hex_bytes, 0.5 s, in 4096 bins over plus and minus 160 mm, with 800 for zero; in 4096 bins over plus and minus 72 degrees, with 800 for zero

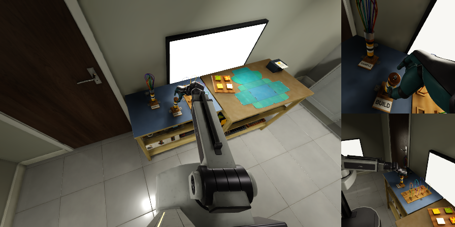R 43 736 626, -34 94 -9, -25 0 97, 32, tips 16 10 122, 15 79 123, 7 34 77, -8 29 71, -17 31 63. Base. Camera 892, 0 84 55, 100 0 0

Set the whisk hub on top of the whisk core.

86883E6E87E77FF8429938008228008008188017F381285780480381A80380C832800800800
